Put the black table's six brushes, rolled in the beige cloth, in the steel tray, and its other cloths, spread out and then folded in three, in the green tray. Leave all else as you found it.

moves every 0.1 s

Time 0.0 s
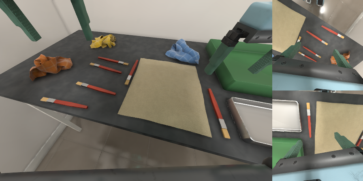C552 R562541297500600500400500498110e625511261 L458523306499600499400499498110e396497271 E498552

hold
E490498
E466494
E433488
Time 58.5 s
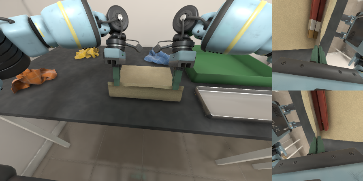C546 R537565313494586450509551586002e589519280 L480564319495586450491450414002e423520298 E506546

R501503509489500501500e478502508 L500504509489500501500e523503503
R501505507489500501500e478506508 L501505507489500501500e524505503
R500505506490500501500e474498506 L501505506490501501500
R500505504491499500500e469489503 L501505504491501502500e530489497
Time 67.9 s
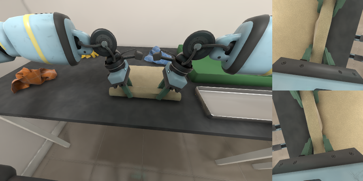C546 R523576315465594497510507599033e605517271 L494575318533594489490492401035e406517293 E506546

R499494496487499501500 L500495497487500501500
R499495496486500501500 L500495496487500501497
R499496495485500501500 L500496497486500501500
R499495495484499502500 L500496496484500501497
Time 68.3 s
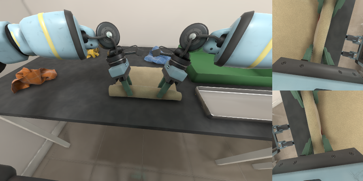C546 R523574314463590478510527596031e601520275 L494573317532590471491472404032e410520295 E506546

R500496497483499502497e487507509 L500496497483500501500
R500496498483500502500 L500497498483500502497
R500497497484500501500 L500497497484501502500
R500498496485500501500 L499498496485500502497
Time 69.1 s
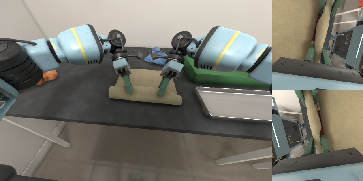C546 R523572311459568439507569572023e590530282 L494572314528567431492430429022e422531300 E506546

R500500499494500501497 L500500499495500501500
L500501499499500501497
R500500499501500500497
hold
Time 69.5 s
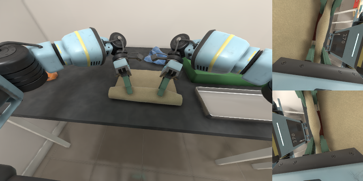C546 R523572311459564436507573568018e589531283 L494572314527564428493427432020e423532301 E506546

R500500500500500500497 L500501501
hold
hold
R500500500 L500500500500500500500
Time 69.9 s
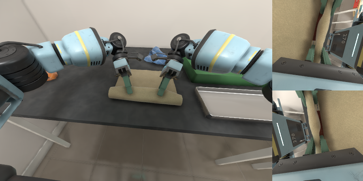C546 R523572311459564436507573568018e589531283 L494572314527564428493427432020e423532301 E506546

hold
hold
R500500502499500500500 L500501502499500500500
R500501503497500500500 L500501503497500501500
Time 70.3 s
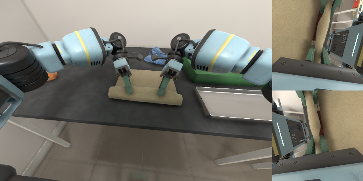C546 R523572311459564435507573568017e588532283 L494572314527564428492427432020e424532301 E506546

R500501505495500500500 L500501505495500501500
R500501506494500500500 L501501506494500501500
R500502506493500501500 L500502506493500501500
R500502505494500501500 L500503504494500501500
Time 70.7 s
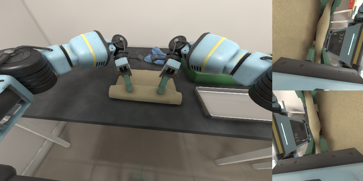C546 R523573314458557430506579561017e583535285 L494572317526557422493421439020e429535302 E506546

R500503503495500500500 L500503503495500501500
R500503502496500500500 L500503502496500501500
R500504501496500500500 L500505502496500501500
R500505501496500500500 L500506501496500500500
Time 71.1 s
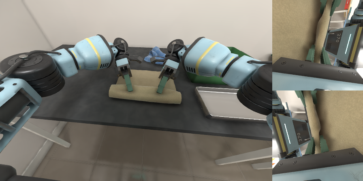C546 R523574315458552426506583555017e579538286 L494573318526552419494417445019e433538302 E506546

R500504501497500500497 L501505501497500500500
R500502501
hold
R500501500 L500502500
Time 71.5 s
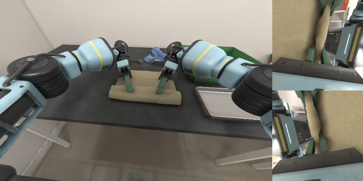C546 R523575315458550424506585553016e577539287 L494574318526550417494415447019e435540302 E506546

hold
hold
hold
hold
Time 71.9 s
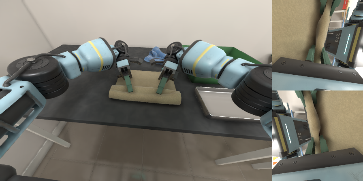C546 R523575315458550424506585553016e577539287 L494574318526550417494415447019e435540302 E506546

R500499499500500500496 L500500499
R500497498501500500515 L500498498501500500513
R500495498 L500496498
R501495498501500500500 L500495498501499500500
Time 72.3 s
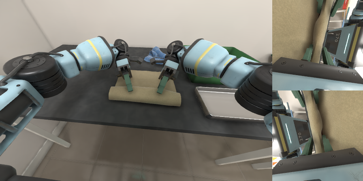C546 R523574314458551425506584554031e579538286 L494573317526550417494416447032e434539302 E506546

R502498499 L497500499
R505500500 L494500501501500500500
R510500499 L490499501
R514500498501500500500 L486499501
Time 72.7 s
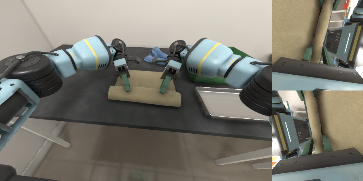C546 R526574314458551425506584554031e581538285 L491573317526551418494416446032e430538302 E506546

R516500498 L484500502
R517500499 L483500502
R518500499 L482500502501500500500
R517500498 L483500502
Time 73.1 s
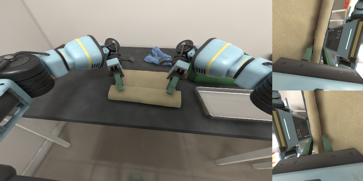C546 R534573313458552426506584555031e587538284 L483573318526552419494417445032e424538301 E506546

R514500498501500500500 L486500501
R510500499501500500504 L490500501501500500503
R507499502502500500500 L494499503502500500500
R505497505503500500507 L496498506503500500503
